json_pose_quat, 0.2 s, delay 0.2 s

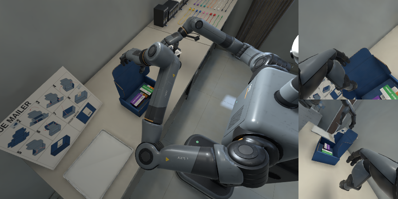R 581 -260 956, 20 31 -93, 53 76 37, 62, tips 17 8 124, 27 86 125, 6 87 125, -16 86 121. L 615 23 1076, 30 -4 -95, -94 14 -30, 63, tips 17 -7 124, 27 -87 125, 6 -87 125, -16 -87 121. Base. Camera 270 418 1565, 31 -45 -84, -85 -52 -4
{"right": {"position": [0.581, -0.260, 0.956], "rotation": [0.052, 0.292, 0.937, 0.182], "gripper": 0.062, "thumb": [0.017, 0.008, 0.124], "index": [0.027, 0.086, 0.125], "middle": [0.006, 0.087, 0.125], "ring": [-0.016, 0.086, 0.121]}, "left": {"position": [0.615, 0.023, 1.076], "rotation": [0.101, -0.647, 0.747, -0.115], "gripper": 0.063, "thumb": [0.017, -0.007, 0.124], "index": [0.027, -0.087, 0.125], "middle": [0.006, -0.087, 0.125], "ring": [-0.016, -0.087, 0.121]}, "base": [0.000, 0.000, 0.000]}

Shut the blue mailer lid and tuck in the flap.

{"right": {"position": [0.582, -0.260, 0.956], "gripper": 0.063, "thumb": [0.017, 0.007, 0.124], "index": [0.027, 0.086, 0.124], "middle": [0.006, 0.086, 0.125]}, "left": {"position": [0.672, 0.013, 1.096], "rotation": [0.088, -0.655, 0.744, -0.098], "gripper": 0.064}}
